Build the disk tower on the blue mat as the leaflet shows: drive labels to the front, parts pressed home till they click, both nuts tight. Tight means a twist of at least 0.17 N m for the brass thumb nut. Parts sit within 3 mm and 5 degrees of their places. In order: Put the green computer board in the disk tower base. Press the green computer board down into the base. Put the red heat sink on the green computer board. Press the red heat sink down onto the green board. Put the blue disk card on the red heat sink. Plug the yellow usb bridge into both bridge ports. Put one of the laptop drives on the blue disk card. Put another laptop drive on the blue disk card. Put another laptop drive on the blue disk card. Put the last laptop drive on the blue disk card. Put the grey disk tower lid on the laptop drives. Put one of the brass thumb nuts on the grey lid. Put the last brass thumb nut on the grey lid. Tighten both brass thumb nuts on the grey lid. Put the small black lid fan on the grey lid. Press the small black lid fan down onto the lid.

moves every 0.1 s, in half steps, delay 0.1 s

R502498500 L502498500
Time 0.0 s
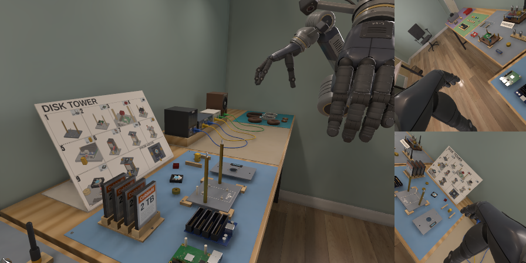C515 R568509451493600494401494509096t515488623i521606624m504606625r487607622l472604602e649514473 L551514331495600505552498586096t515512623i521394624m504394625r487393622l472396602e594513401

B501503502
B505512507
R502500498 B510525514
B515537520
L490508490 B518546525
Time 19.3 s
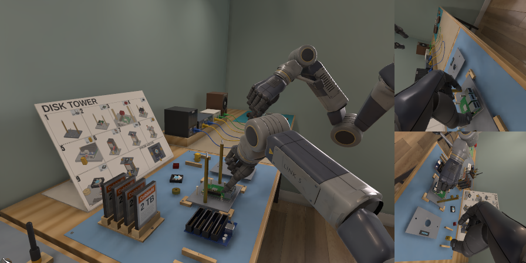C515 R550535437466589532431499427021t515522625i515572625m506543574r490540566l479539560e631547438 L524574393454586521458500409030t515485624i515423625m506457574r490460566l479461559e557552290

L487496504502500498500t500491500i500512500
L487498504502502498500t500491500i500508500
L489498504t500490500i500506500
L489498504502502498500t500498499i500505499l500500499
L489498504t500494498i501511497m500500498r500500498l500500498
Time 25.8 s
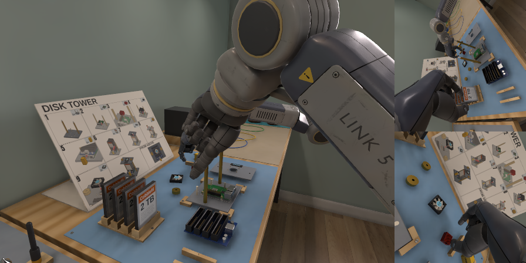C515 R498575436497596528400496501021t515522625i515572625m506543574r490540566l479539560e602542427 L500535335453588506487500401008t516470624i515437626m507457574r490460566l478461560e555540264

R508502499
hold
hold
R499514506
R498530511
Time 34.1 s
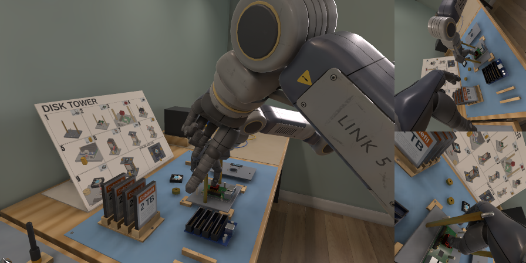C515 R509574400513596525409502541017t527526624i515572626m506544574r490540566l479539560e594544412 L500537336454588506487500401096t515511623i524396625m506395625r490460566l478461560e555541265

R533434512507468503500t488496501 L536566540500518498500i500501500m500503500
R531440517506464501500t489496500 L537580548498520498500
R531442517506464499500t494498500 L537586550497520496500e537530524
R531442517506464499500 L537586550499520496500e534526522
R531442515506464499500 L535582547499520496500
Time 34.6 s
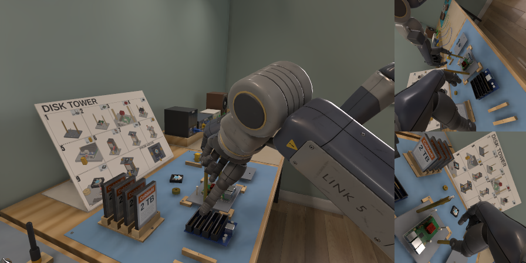C515 R517555404502595532400499510021t516522624i515572626m506544574r490540566l479539560e600545420 L509558348458590513469499405091t515506624i524400625m506400625r490460566l478461560e566551272

R531444517506464499500 L532570541500518498500
R532446523508464499500 L526552532500514498500
R534452529506464501500 L518532519500508498500
R535460538506464501500 L507514507
R539468548506464501500
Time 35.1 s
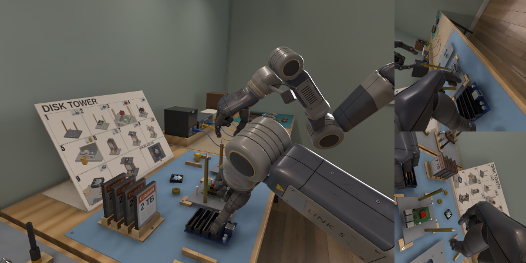C515 R524542409491593537402499478021t516522624i515572626m506544574r490540566l479539560e603544426 L515572356462591518457500410091t515506624i524400625m506400625r490460566l478461560e570554276

R544474555506464501500e543502535 L502498500
R549484560504464501500
R556490563505464503500
R562496564505464503500
R567500565505464503500
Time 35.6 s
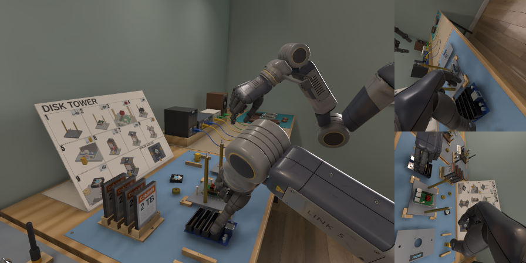C515 R535536424476590536415499447021t516522624i515572626m506544574r490540566l479539560e616546433 L515573357462591518457500410091t515506624i524400625m506400625r490460566l478461560e570554276

R561502556504470501500
R548502542504478501500
R531502525502486502500
hold
hold
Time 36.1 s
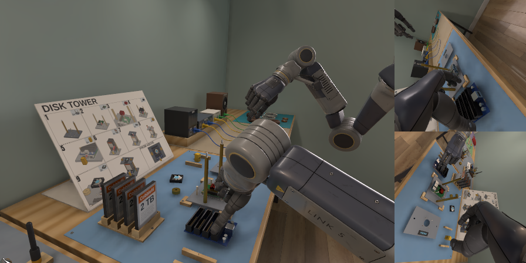C515 R549536437465588532431499428021t516522624i515572626m506544574r490540566l479539560e628549434 L516573357462591518457500410091t515506624i524400625m506400625r490460566l478461560e570554276

hold
hold
R502500500 L494516501
L489532504502502502500
L487536506
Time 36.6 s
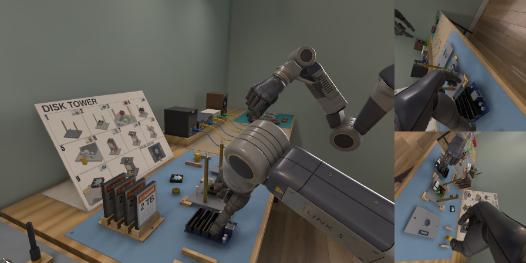C515 R549536438465588532431499427021t516522624i515572626m506544574r490540566l479539560e628549434 L515574357462591517457500409091t515506624i524400625m506400625r490460566l478461560e571554276

L489532506
L494518503
hold
hold
Lt500494500i500505500m500504500
Lt500486500i500513500m500512500
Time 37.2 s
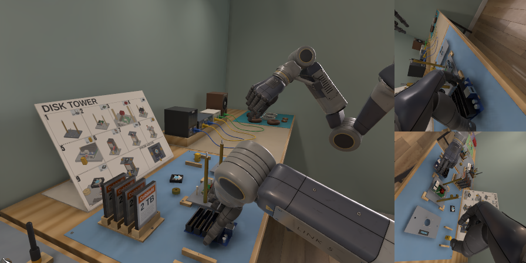C515 R549536438465588532431499427021t516522624i515572626m506544574r490540566l479539560e628549434 L512581358462590519457500410091t515506624i524400625m506400625r490460566l478461560e571555277

Lt499487500i500512500m500512500
Lt499489500i500512500m500512500
Lt500492501i500503501m500501500l500500499
Lt502477499i499508500m500507499r500500497l501499498
Lt503463496i499515500m500513498l501500497
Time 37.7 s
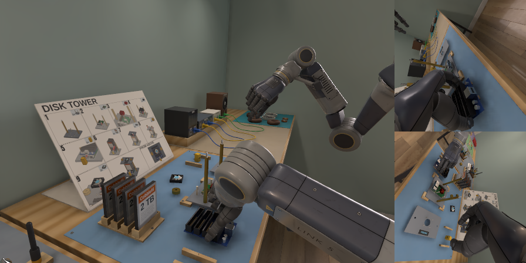C515 R549536438465588532431499427021t516522624i515572626m506544574r490540566l479539560e628549434 L512581358462590519457500410071t515497624i524411625m506411625r490460566l478461560e571555277

Lt503462494i499519499m500517497r500500497l501499497
Lt502462493i499521499m500519497r500500497
Lr500500497l501500498
Lr500500497l500500498
Lr500500497l500500498
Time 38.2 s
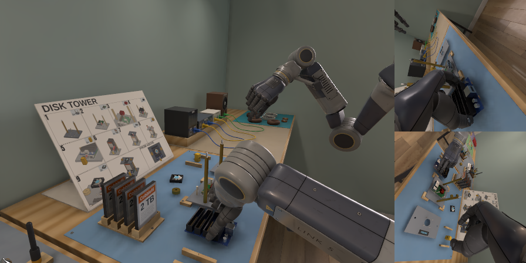C515 R549536438465588532431499427021t516522624i515572626m506544574r490540566l479539560e628549434 L512581358462590519457500410068t516493625i524410625m507410625r490460561l479460555e571555277

hold
L502498500m499519497r500499497l500499498
L507484503
L514468510
L531464525r500499499l500499498
L553468545
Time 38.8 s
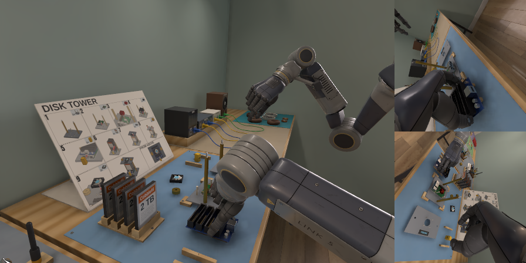C515 R549536438465588532431499428021t516522624i515572626m506544574r490540566l479539560e628549434 L513577359461590519457500410068t515494625i524411626m506410625r490459557l478459552e570554277

L567474557e493502516
L570478563t503463493r499498499e487500519
L569482567500500500500e483500527
L559484571e471496534
L524490575
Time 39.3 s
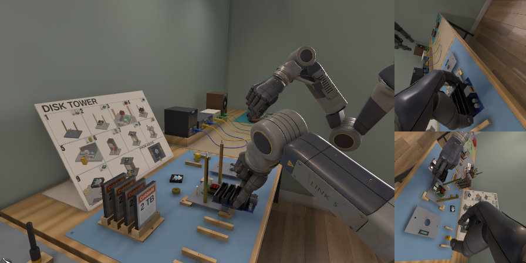C515 R549536438465588532431499428021t516522624i515572626m506544574r490540566l479539560e628549434 L532570377462591518457500410068t516494624i524410626m506411625r490457556l478458551e566555284

L483496576
L448500564
L431502545
L438502527
L455500518
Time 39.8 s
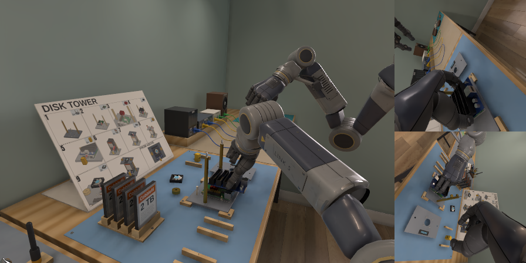C515 R549536438465588532431499428021t516522624i515572626m506544574r490540566l479539560e628549434 L524570393462591518457499410068t516494624i524410626m506411625r489457556l478458551e551548292

L477500508
hold
hold
hold
hold
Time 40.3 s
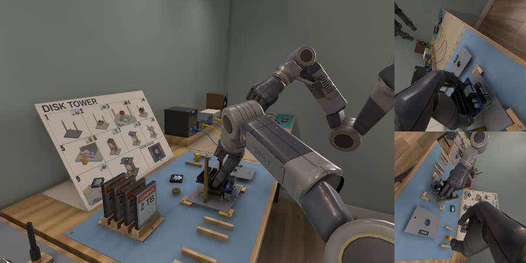C515 R549536438465588532431499428021t516522624i515572626m506544574r490540566l479539560e628549434 L518571396462591518457500410068t516494624i524410626m506411625r489457556l478458551e547546294

L499500496
hold
hold
L502498498
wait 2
L502500498500502500500
L502502498
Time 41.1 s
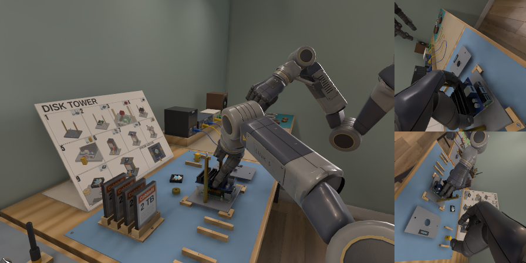C515 R549536438465588532431499428021t516522624i515572626m506544574r490540566l479539560e628549434 L518571395462591518457500410068t516494624i524410626m506411625r489457556l478458551e548546294

L500506498500502500500
L502512500
hold
L502502498
hold
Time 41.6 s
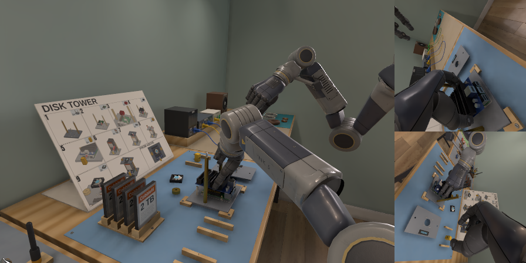C515 R549536438465588532431499428021t516522624i515572626m506544574r490540566l479539560e628549434 L518573395462591519455500411068t516494624i524410626m506410625r489457556l478458551e548546294

hold
L500508498503500495500t504448485i498529496m499526494
L499516496505500491500t504445483i498531496m499528494
L499522496506500489500t505444482i498531496
L497530496508500488500
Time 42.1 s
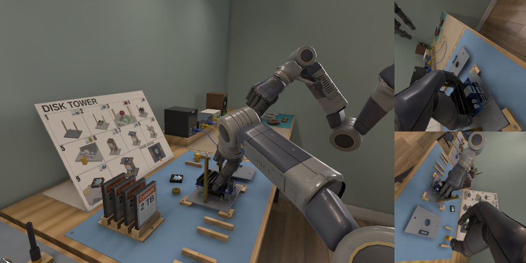C515 R549536438465588532431499427021t516522624i515572626m506544574r490540566l479539560e628549434 L518574395465591521455504411067t514493624i524411625m506411625r489457556l478458551e549547294

L497536496508500488500t506445482i498530496
L495538497506502489500t506448485i498528497m500526495
L496536499502502489500t507453489i499525498m500523496
L496534501499502494500t507458491i499523498m500521496
L498532500493504497500t506461493i499521499m500520497
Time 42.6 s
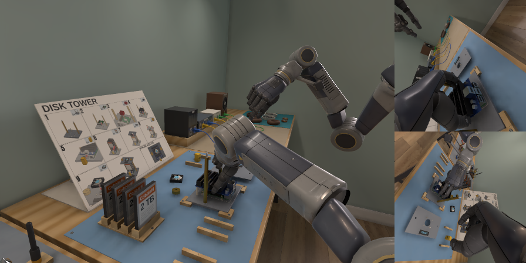C515 R550536437465588532431499427021t516522624i515572626m506544574r490540566l479539560e628549434 L518575395471592526457512410067t511492624i523410625m505409625r489457556l478458551e552548293

L498530502490504500500t506462493m500520497
L498526502488504502500t507461493
L500522502487504504500t507457491i499523498m501522496
L500520502487504504500t507453489i499526498m500524496
L500520500489502504500t506451488
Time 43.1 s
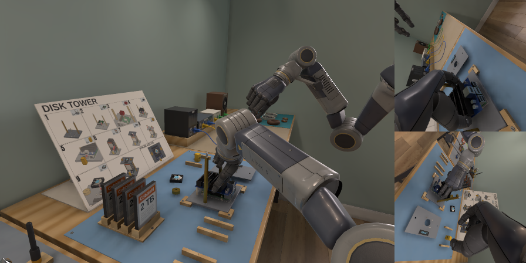C515 R549536438465588532431499428021t516522624i515572626m506544574r490540566l479539560e628549434 L518575395467592519456502410067t513494624i522411625m505411624r489457556l478458551e548546295

L500520500t505452488
L500520498492500501500t505453489i500524498m501522497
Lt504455490i500523498m501520497
Lt504457491i500522498
R498502500t500502500i500497500 L500518498t503468496i500516500m500514499
R483516507t500501500i500498500 L502512498496500501500t501489500i500505501m500505500e494494499
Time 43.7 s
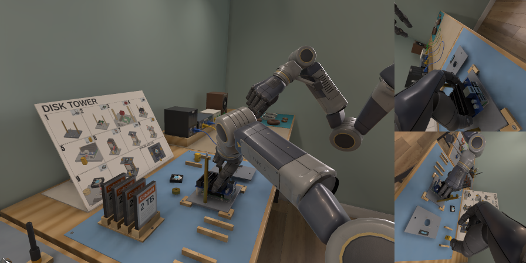C515 R549536438465588532431499428021t516522624i515572626m506544574r490540566l479539560e628549434 L518575395466592518455501411068t514494624i523411625m506411624r489457556l478458551e547546295

R466534514502498502500 L502504498498500500500t500501500i500499500m500499500
R447550520505496503500t499500500 L502502498t500502500i500498500m500498500
R435562524505496505500 L502498498t500502500i500497500m500497500
R430566529505498505500 L501480494498498502500t500503499i500496500m500496500
R430568529505498505500 L500456488500496502500t501509499i501491500m500491500r500502504l500501504
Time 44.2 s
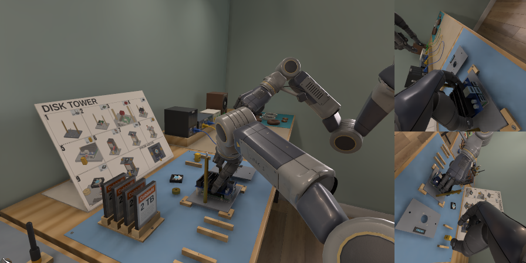C515 R536549443463587533433500426019t515523624i515570626m506544574r490540566l479539560e626550432 L518574395467593517455501411075t514497624i522407625m505408624r489457556l478458551e547545294

R428568529505496507500 L496436466501490504500t501506500i501494500m501493501r500501504l500501503
R428568527505496507500 L492430445501484506500t501503501i501499500m501498501r500502507l501502505
R430568527505498507500 L489434427501482504500t501499501i501504501m501504501r500500504l501501502
R434564526503498508500 L485440415501484504500i500503500m500504500r500499503l500500502
R447550522503498506500 L480444410501486504500t500498500i500502500r500500502l500500502
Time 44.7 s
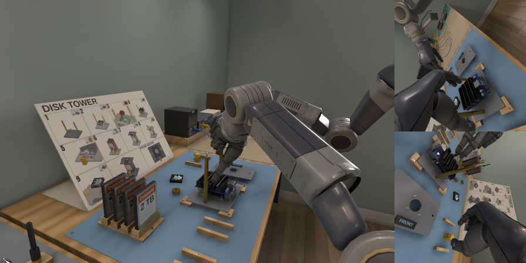C515 R518566451459584535435500424019t515523624i515570626m506544574r490540566l479539560e621549432 L516559384462591515465500406086t515504624i524403625m506402625r490459562l478460556e547545288

R462534515503498504500 L480448410501486504500r500500502
R481516507 L478450410501486504500e508492456
L476448413501486504500r500501501l501500502
L475448415499486504500
L476452421498486502500r500501501
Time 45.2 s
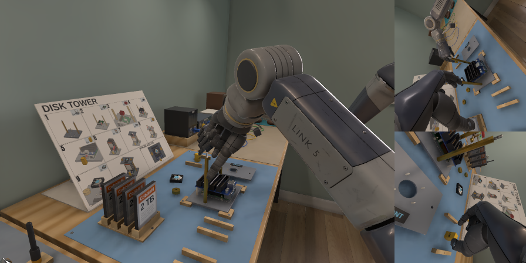C515 R509574454456582536436499423019t515523624i515570626m506544574r490540566l479539560e616547433 L509545360456589511478501403082t515502624i524405625m506405625r490459565l478461558e551544276

L479462437500488502500
L486472456500492502500
L494484479
L499494494
L502500500
